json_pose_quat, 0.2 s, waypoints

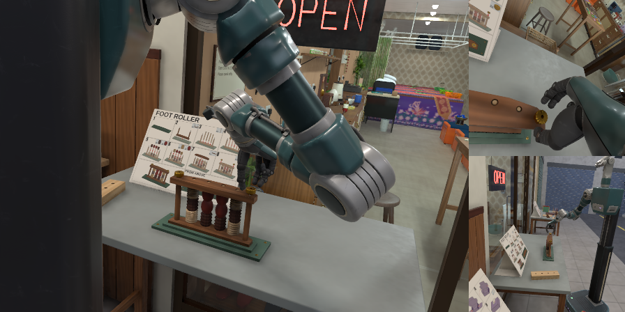R 386 -284 189, -1 2 -100, 69 -72 -2, 41, tips 15 19 124, 24 75 125, 6 75 125, -10 40 65, -22 39 59. Base. Camera -457 -191 504, 96 -5 -28, -3 -100 9
{"arm": {"position": [0.386, -0.284, 0.189], "rotation": [0.010, -0.928, -0.373, 0.001], "gripper": 0.041, "thumb": [0.015, 0.019, 0.124], "index": [0.024, 0.075, 0.125], "middle": [0.006, 0.075, 0.125], "ring": [-0.010, 0.040, 0.065], "little": [-0.022, 0.039, 0.059]}, "base": [0.000, 0.000, 0.000]}

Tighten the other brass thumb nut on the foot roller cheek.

{"arm": {"position": [0.384, -0.283, 0.190], "rotation": [0.010, -0.815, -0.579, 0.003], "gripper": 0.042, "middle": [0.007, 0.075, 0.125], "ring": [-0.010, 0.041, 0.064], "little": [-0.021, 0.039, 0.059]}, "base": [0.000, 0.000, 0.001]}
